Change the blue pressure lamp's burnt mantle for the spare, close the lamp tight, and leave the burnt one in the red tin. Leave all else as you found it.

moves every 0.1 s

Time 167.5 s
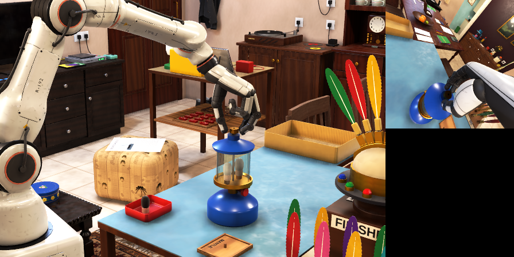C517 R528623649499600498600501509031t521540677i534592678m509593678r486557589l469556581e422534576

R500498498502468499500r500500503l501500502
R500498498502472500500r500500503l501500502
R501498498502474500500r500500503
R500498498502476500500l500499501
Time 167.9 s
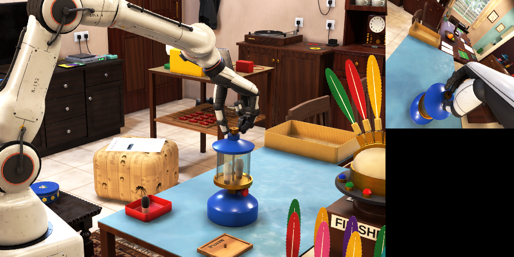C517 R528623649500600499587501549031t521540677i534592678m509593678r486557593l470556584e422532570

R500498498502477500500
R500498499502478500500r500500501
R501498499501477500500
R501498499501477500500
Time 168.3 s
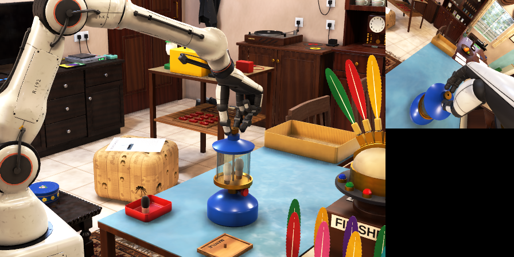C517 R528622649500600499565501576031t521540677i534592678m509593678r486557594l469555584e425532569

R500499498501475500500
R500499498501473500500
R500499499501471501500
R500499499501467501500
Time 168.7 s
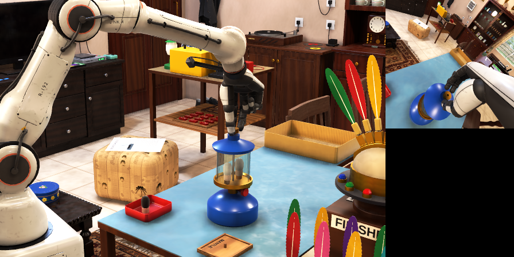C517 R528622649501600499528501596031t521540677i534592678m509593678r486557594l469555584e433536570

R500500499501464501500
R500499499501462501500
R500500499500463502500
R499500499500472502500
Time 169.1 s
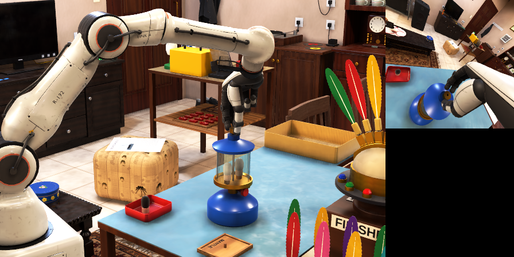C517 R528622650501600500473500596031t521540677i534592678m509593678r486557594l469555584e447546575

R499500499500482501500
R499499499500492501500
hold
hold
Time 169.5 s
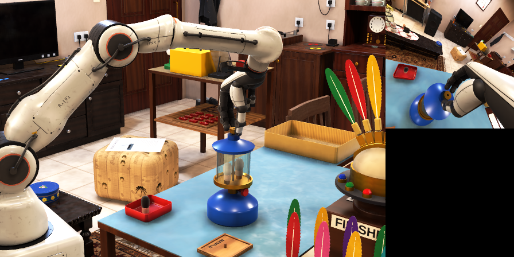C517 R528622650500600500463500593031t521540677i534592678m509593678r486557594l469555584e452552577

hold
Rt500502500i500498500m500498500
Rt500505500i500495500m500495500
R499499499500501500500t500505500i500495500
Rt500505500i500495500m500495500
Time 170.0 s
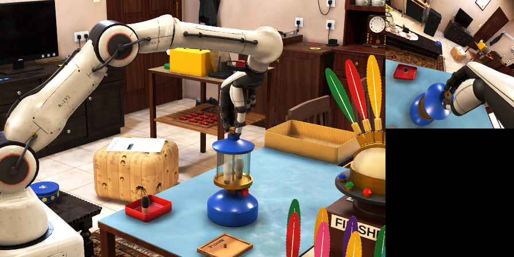C517 R528622649500600500464500593024t521543677i534588678m509588678r486557594l469555584e452552577

Rt500499500i500495500m500495500
R499499499500502500500i500495500m500495500
R499499499500506500500i500500499m500495500
R500499499500512500500t501507499i499497499m500499499l501500500
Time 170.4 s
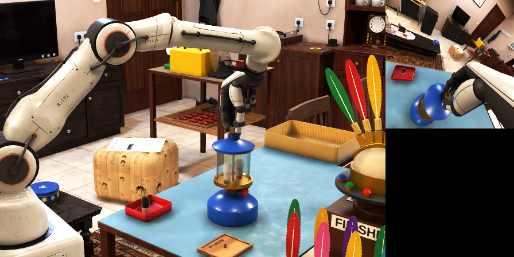C517 R528622650499600500470500595021t521542677i534585678m509583678r486557594l469555584e451550576

R500499498500523500500t502516496i499494498m499496497r500501497l501500497
R500499498500533499500t502523493i498489497m499492496r500500496l501501496
R499498499501536498500t503523493i498488496m499490496r500500496
R499498499501537498500i498487496r500500496l501501496
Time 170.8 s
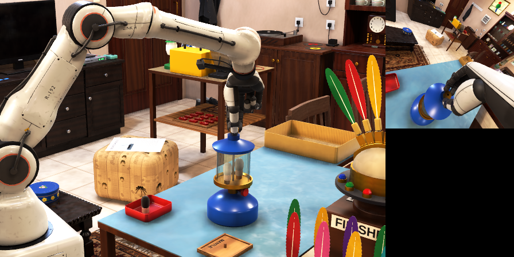C517 R528622649499600500511500599017t521545676i534585678m509583677r486557590l470556581e439540572

R499498499500535499500r500500496
R499498499500530499500r500501496l500501497
R499498499500528498500r500501496l500501497
R498498499499526498500
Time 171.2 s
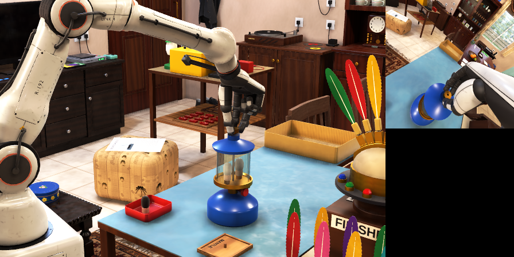C517 R528622649499600500560500580017t521545676i535584678m508583677r486558584l470558576e428534569

R498498499499524498500r499501496l500501497
R499499499499523499500
R499498499500523499500
R499498500500522499500r500502498l500501499
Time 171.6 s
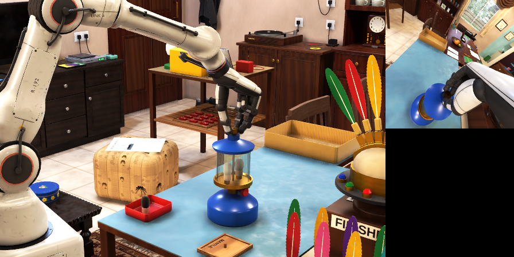C517 R528623649499600501582500557017t521545676i535584678m508583677r486558581l469559573e422532569

R498498500499522499500
R498498500499524500500
R499498500499526500500
R499498500499528499500
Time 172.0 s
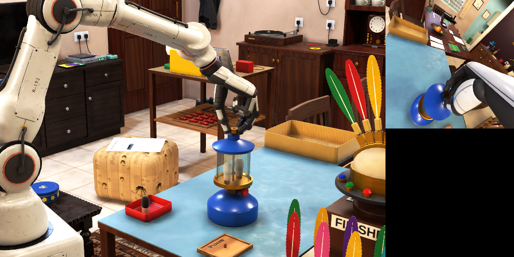C517 R528623649499600501598501520017t520545676i535584678m508583678r486560580l469560573e421532572

R499498500498533499500
R499498500498540500500
R499498500499544500500
R499498500499543499500
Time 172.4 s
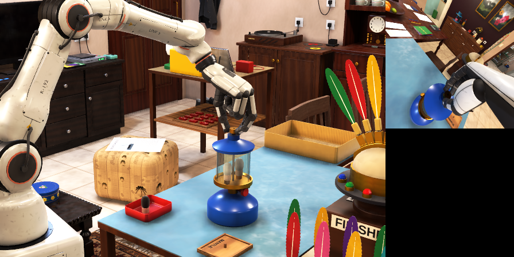C517 R528623649500600501591500459017t520545676i535584678m508583678r486560580l469560573e425536581

R499498500498542500500
R499498500498539501500
R499498499499536500500
R499498499499527500500
